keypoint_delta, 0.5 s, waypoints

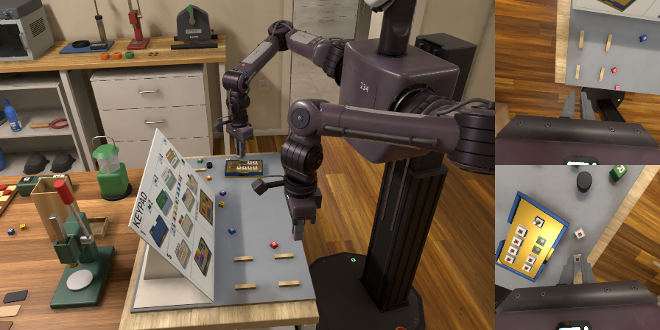R -49 768 1233, 0 100 0, -60 0 80, 13. L 95 611 634, 0 100 0, -9 0 100, 10. Base. Camera 800, -2 56 83, 100 3 0

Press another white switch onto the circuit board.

R500496500492499511507499491 L501500500499499504500499495 B500500500
